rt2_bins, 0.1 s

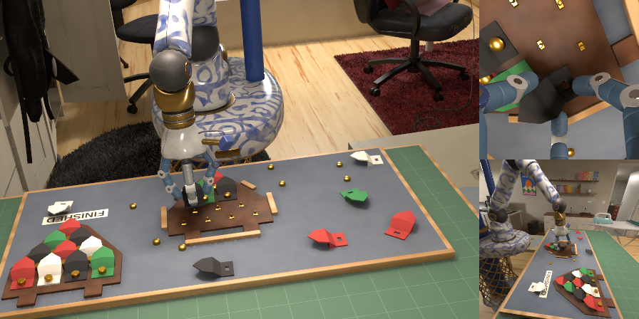R 494 -55 59, 8 4 -100, 50 -87 0, 41, tips 0 -31 146, 20 12 144, -26 16 146. Base. Camera 1541 -43 707, -87 7 -49, 12 99 -8

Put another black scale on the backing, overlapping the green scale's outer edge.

0 128 128 127 128 128 128 184 128 127 128 129 128 128 127 129 128 128 128 128
